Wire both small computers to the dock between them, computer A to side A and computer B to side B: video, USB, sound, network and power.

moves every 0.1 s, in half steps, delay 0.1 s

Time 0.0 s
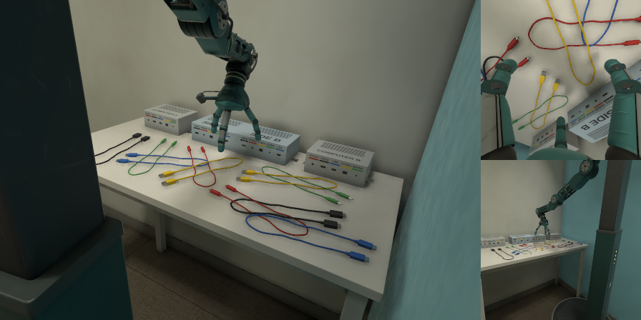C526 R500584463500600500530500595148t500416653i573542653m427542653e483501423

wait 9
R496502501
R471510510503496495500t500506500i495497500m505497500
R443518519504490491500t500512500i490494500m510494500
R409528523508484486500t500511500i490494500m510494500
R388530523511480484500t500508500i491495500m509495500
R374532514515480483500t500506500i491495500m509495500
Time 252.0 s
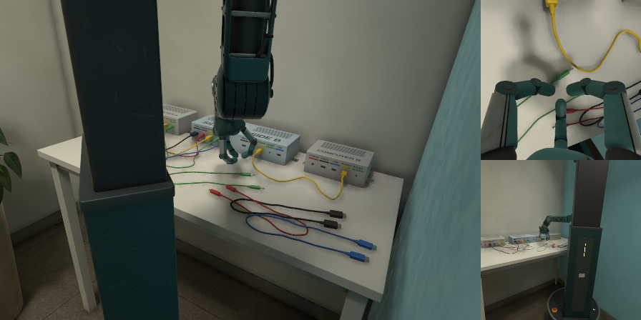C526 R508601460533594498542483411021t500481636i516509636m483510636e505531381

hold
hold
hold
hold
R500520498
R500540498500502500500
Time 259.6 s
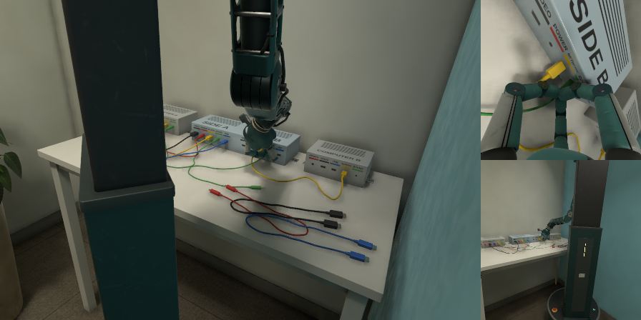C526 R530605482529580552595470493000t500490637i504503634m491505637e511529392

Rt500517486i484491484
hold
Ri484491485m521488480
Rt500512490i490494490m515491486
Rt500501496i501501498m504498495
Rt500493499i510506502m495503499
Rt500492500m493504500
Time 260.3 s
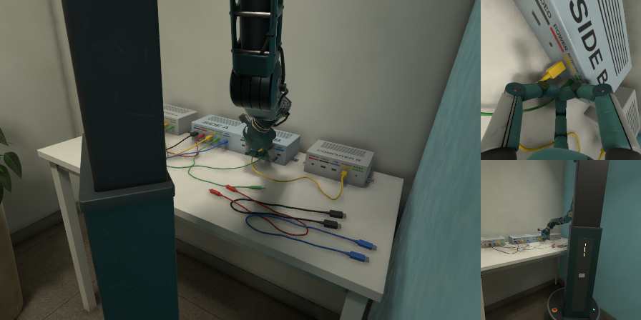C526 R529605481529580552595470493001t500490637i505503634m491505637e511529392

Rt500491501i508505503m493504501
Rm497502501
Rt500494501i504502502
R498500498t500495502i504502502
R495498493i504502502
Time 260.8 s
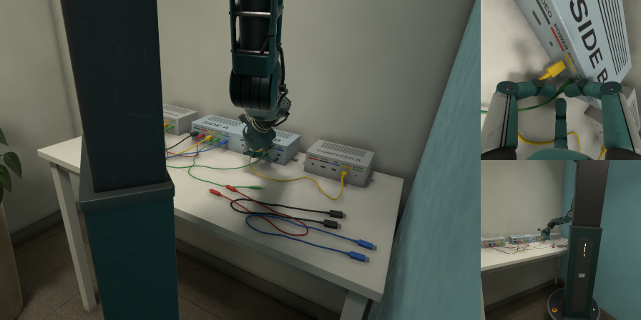C526 R529605481529580552595470493017t500483635i513508635m484509637e511529391

R492492487t500495502i505503502m499500500
R486476478i504502501
R482462469500502500500t500497501i501500500
R481460455498508500500t500501500i499499499
R483468442496518503500t500503499
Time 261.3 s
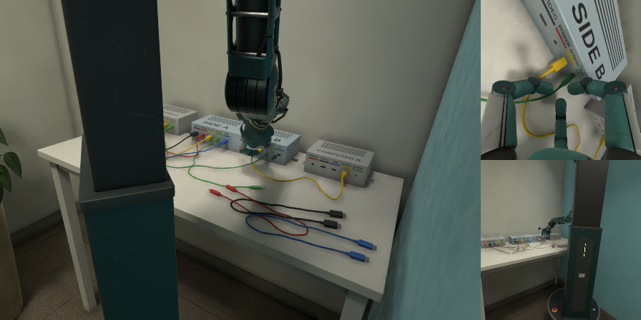C526 R527601477529580552595470493025t500477637i518510637m484509637e509530385

R483478434491540506500
R483488432488562510500t500502500
R482494436487574515500t500501500
R483500440489578516500t500501500
R483506440491578518500
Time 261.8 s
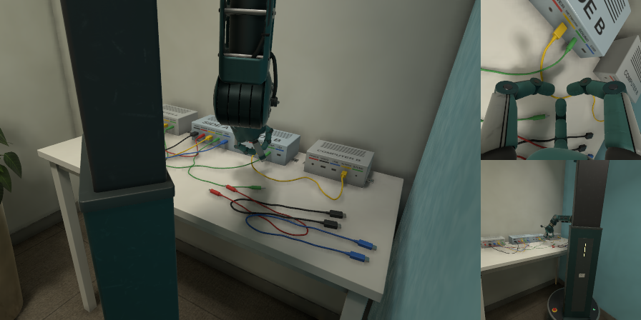C526 R522595460540586531587474459022t500481637i517510637m484509637e505531370

R485510440494576520500
R485518442495568519500
R486524448499558514500
R489528455500536508500
R492526467499516504500
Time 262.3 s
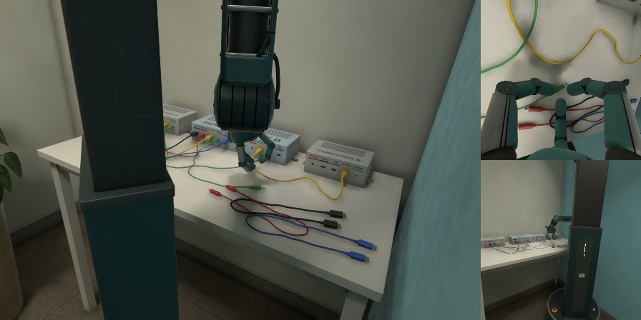C526 R518599445536593502550482415021t500481637i517510637m484509637e505531364

R494518481
hold
hold
R500500500
R500504500
R500522498
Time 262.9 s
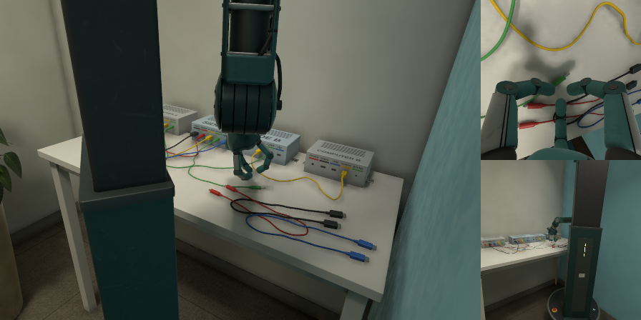C526 R517603440535594499544482412021t500481637i517510637m484509637e506530361

R500540498
R500546498502500502500
R500540500
R500530498
R500518498t500503500i497498500m503498500
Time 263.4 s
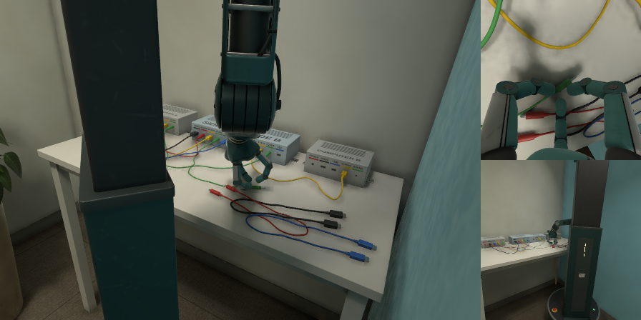C526 R517611440534594499545483412021t500481637i517510637m484509637e506531363

R500510500t500501499i498499499m502499499
R500508500t500503498i495497497m505497497
Rt500506496i492495495m509495494
Rt500507496i491495495m510494493
Rm507496495
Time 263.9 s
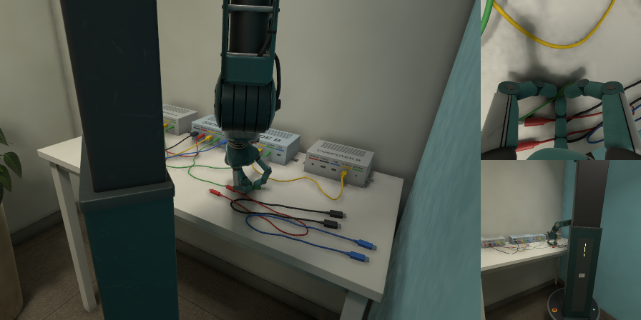C526 R517614440534594500545484412011t500485634i512507633m489506634e506531364

Rt500505498i496497499m507496496
Rt500506498
Ri497498501m507496496
R500500500t500506497m508495495
R500496500i496498500
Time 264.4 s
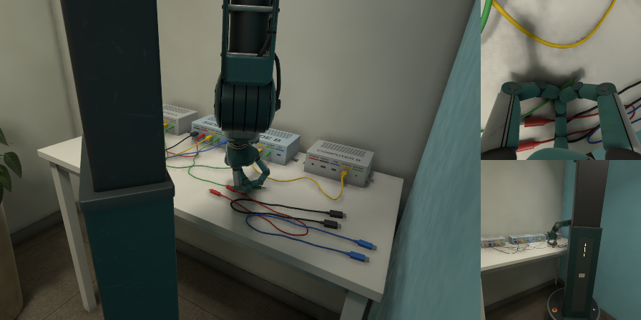C526 R517614440534594500545484412003t500488635i506503630m491505634e506531364

R500492500t500507496m509495494
R500484500
R500468498t500507496i495497498
R500456498
R500458500t500507496m510494493
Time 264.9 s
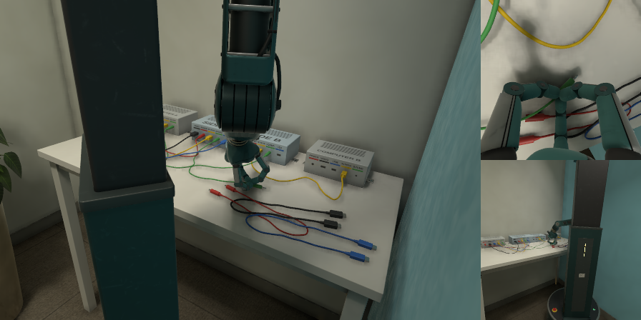C526 R517610440534594500545484412001t500490635i506503632m491505635e506531362

R500466500
R500482500i494497497
R500494500t500507495
Rt500508495m511494492
Ri494496496
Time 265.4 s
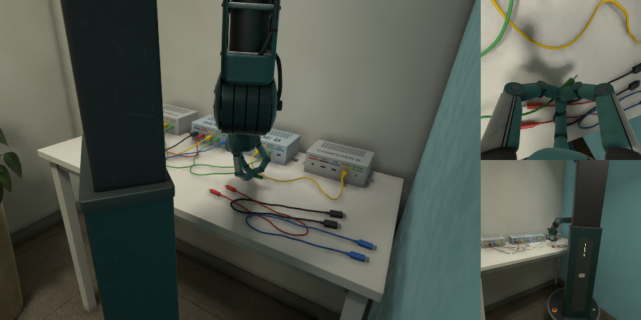C526 R517603440534594500545484412001t500490636i505503633m491505636e506530360

R504496499
R522480496500498498500
R544464494500494498500i493496495
R568464491499484496500
R585474488501472494500
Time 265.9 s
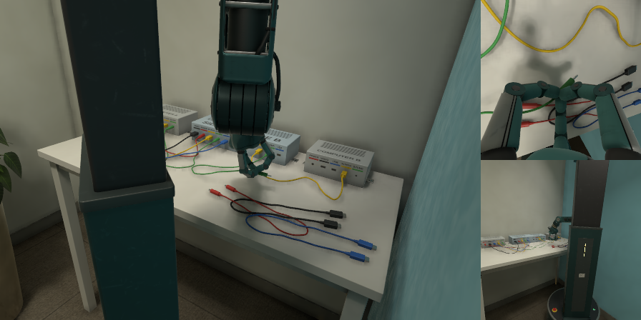C526 R521600439535594500546483413001t500490637i505503634m491505637e505530359

R593486485502466491500
R595494484502462491500
R597500484504458489500
R599502485504454489500
R605502484506450487500
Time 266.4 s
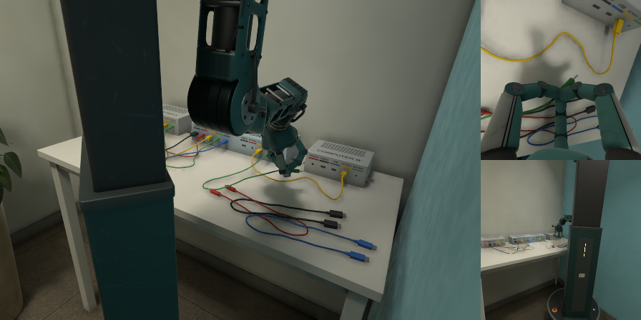C526 R544596435538592513569481430001t500490637i505503634m491505637e498530361

R613504483506446487500
R621506481508444488500
R623508485508446490500
R613520495509452492500
R593532509505460493500
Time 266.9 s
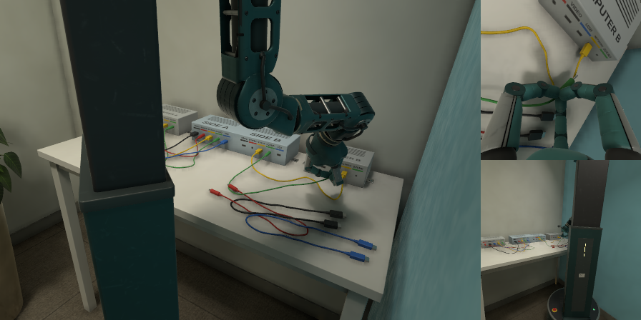C526 R573597431535586537591478466001t500490637i505503634m491505637e511531376

R561536523503472495500
R535534532502482498500
R516524532502490498500
R513512528
R507504517500500500500
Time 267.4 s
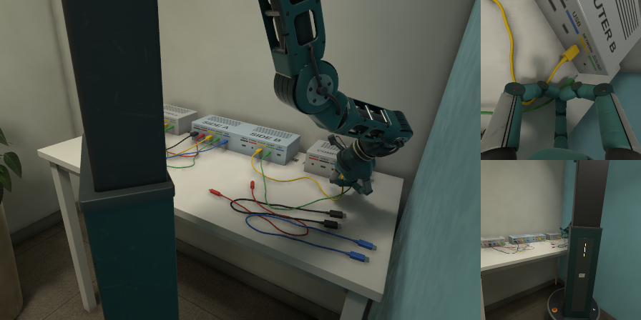C526 R588605437528583548596475488001t500490637i505503634m491505637e533526384

hold
hold
R500500500
R500500502
R501500508
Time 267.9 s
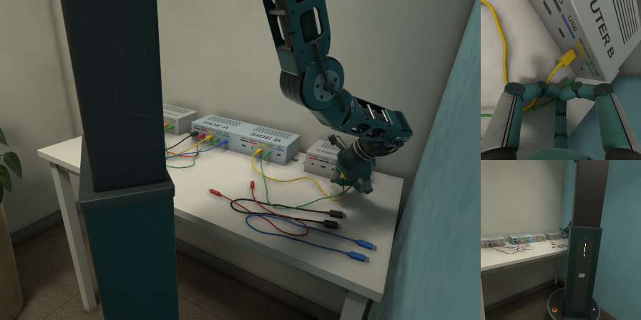C526 R589606439528583548596475488001t500490637i505503634m491505637e535525386

R505500513
R507502515500498498500
R507502513
R506500511
R506500509
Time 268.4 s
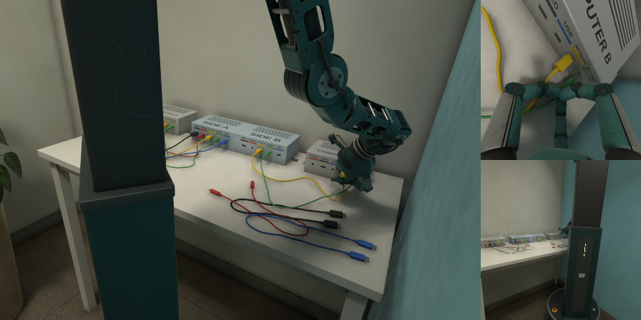C526 R590606442528583548596474489001t500490637i505503634m491505637e537524387

R506500511
R506500511
R506500509
hold
hold
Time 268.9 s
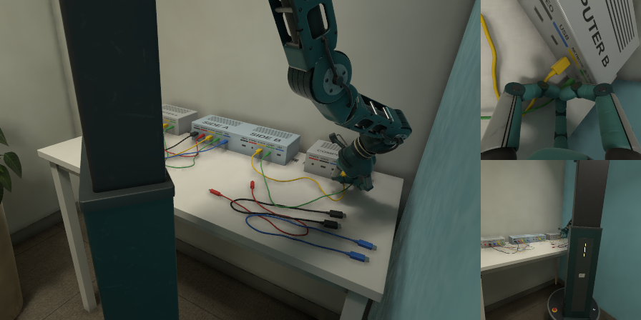C526 R591606443528583548596475489001t500490637i505503633m491505637e539523389

R508498513t500510493i491495493m513492489
R512498520502500500500t500515488i486492487m519489482
R517496523i484491486m521488481
R517496525504502497500t500516487m521488480
R522496528
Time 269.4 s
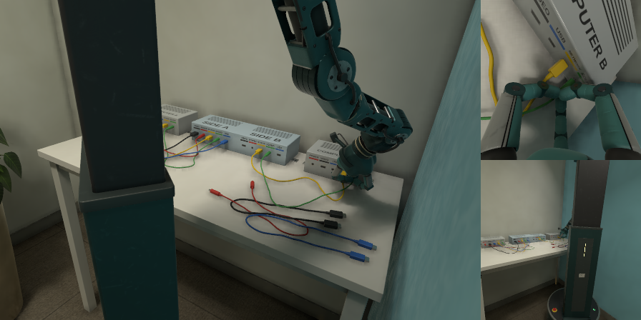C526 R592606445527583548596475489000t500490636i505503633m491505637e541522390

R524496532
R522496528
R519496525
R511498516t500500501i499499503m501500500
R505498505
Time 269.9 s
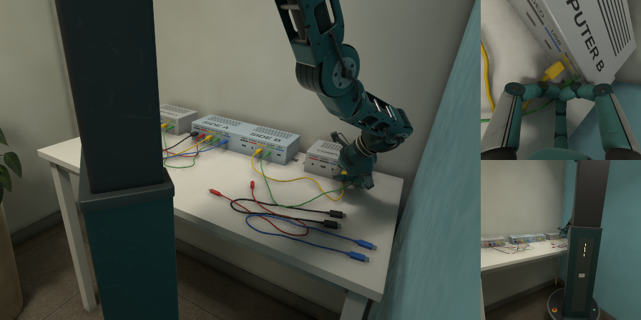C526 R592606446527583549596475488000t500490636i505503633m491505637e543520391

R500500500i498499503
R495504495t500501499i497498502
R495506495500500500500
Rt500505496i497498497m506497495
R497506494t500512492i489494490m514492489
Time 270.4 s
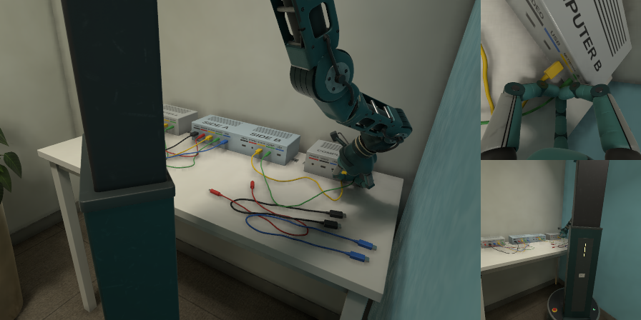C526 R592605446529582550596474488001t500489638i503502637m490506638e540522390

Rt500517487i483490483m520488481
R500500502500500500500t500518485i482489481m522487479
hold
hold
hold
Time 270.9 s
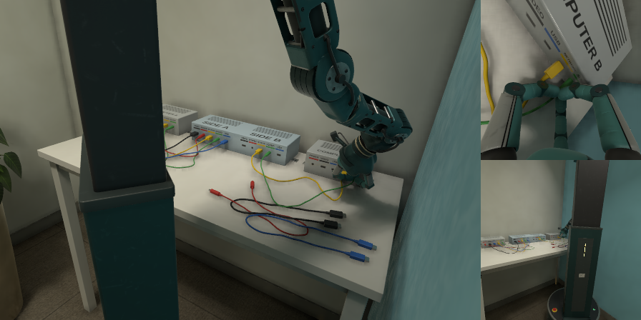C526 R592605446528582550596474488000t500489638i503502636m490506637e540522390

hold
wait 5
Rt500513489i488493487m516491485
Rt500502495i501501496m504497494
Rt500494498i511506500m496502498
Rt500493499i512507502m494503500
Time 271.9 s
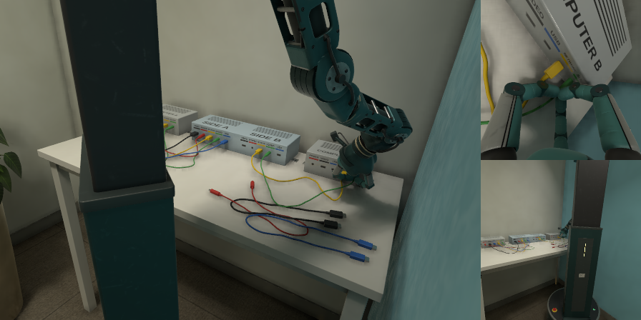C526 R592605446529582550596474488001t500489637i503502635m490506637e540522390

Rt500493501m493504502
Rt500494501i507504503m497502501
Rt500495502i507504503
R498500502i507504503
R495498495t500496502i508504503
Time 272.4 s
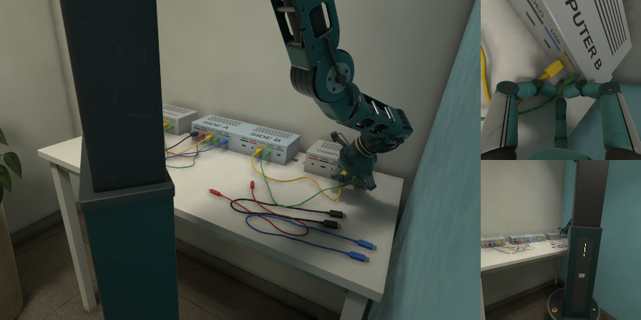C526 R592605445529582550596474488015t500483635i511507635m485509636e540522389

R489494486498500500500t500495502i509505503m499501500
R483480475i508505503
R478464472i503502501
R467460478t500501500i498499499
R448468492498496500500t500503499i496498498
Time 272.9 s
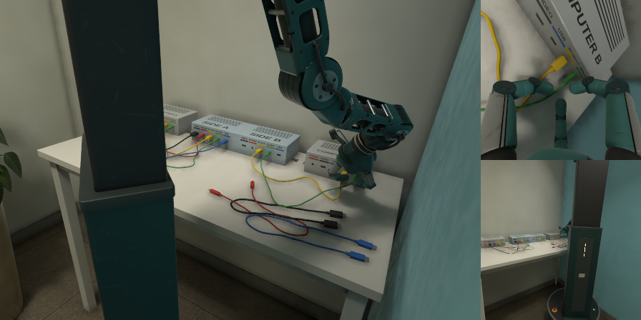C526 R589601441528582549596474488027t500478637i520512638m484509636e533526385

R414480500496488501500
R388486501493478503500
R372492500489472504500
R370496500487468505500
R369500498487466505500
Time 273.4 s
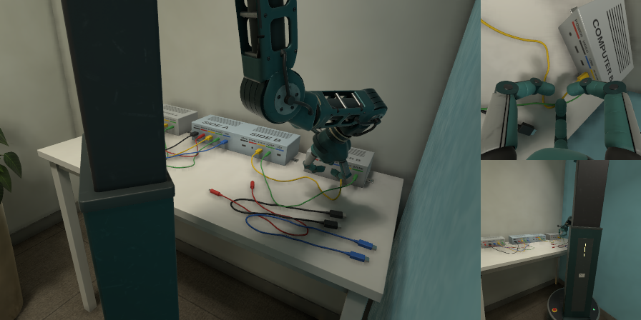C526 R566595440521585548597475502022t500481637i517510636m484509636e516531379

R371502498486464503500
R371504498486466503500
R376508499486468503500
R390518500488474502500
R409528501492482501500
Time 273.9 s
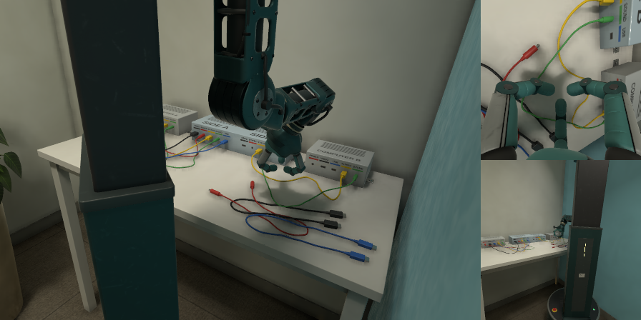C526 R532596440506591540592480533022t500481637i517510636m484509636e504531371

R437530500496490501500
R461526499
R482516499
hold
hold
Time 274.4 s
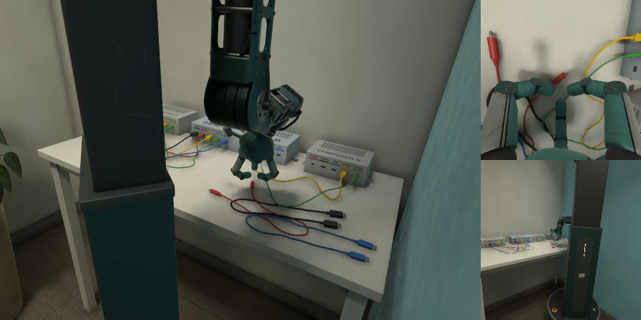C526 R517603439503593537589481542022t500481637i517510636m484509636e503531368

hold
R500520502
R500540502502498502500
R500548502
R500542502
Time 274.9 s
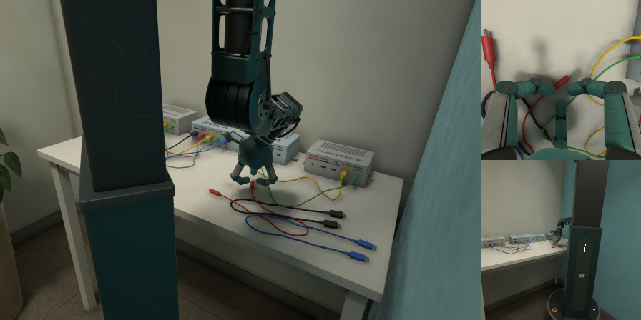C526 R517608440501593538589481542022t500481637i517510636m484509636e504531369

R500528502
R498516500t500502500i498499500m502499500
R498510498t500504500i496498500m504498500
R500508498t500504500i496498500
R500508498t500501499i497498499m503499498
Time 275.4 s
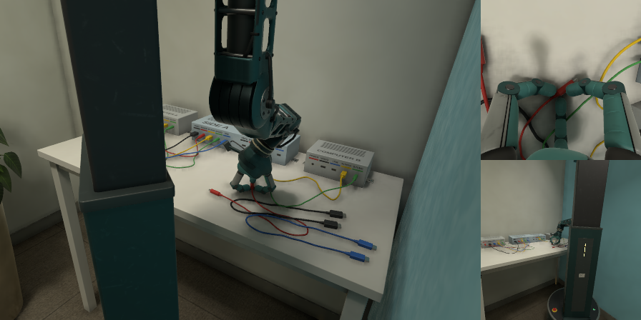C526 R517613440501592538589481542017t500483637i515509636m486508637e505531371

Rt500504497i493496497m506497496
Rt500504497i493496497m506497496
Rt500506496i492495496m507496495
Rm507496495
Rt500505497i497498500
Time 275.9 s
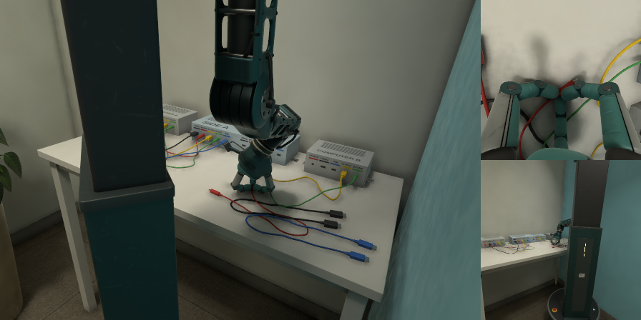C526 R517614440501592538589481542005t500487634i508504630m490506634e505531371

Rt500506497i499499502m507495495
R500500500t500506497i499500503m508495495
R502496500i497498501m508496496
R502492500t500506497i496498500m508495495
R500482500t500507496m509495494
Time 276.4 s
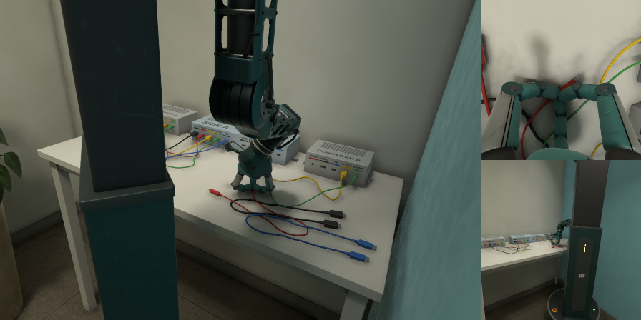C526 R517613440501592538589481542002t500488635i506503631m491505635e505531371

R498468498t500505497i497498500m508495495
R500456500t500504498i498499500m506496496
R500458500
R500466500i497498499m507496495
R500482498t500505497
